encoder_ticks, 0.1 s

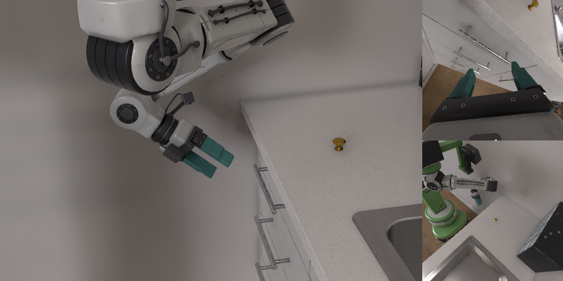R joints -41 87 -127 119 -111 112 127, 479 254 108, 76 -20 -61, 34 -68 65, 80. Torso joints 431. Camera 333 -888 761, 10 88 -46, 99 -14 -5
1578,3035,605,3398,782,3326,3491,80,431

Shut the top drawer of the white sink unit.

done
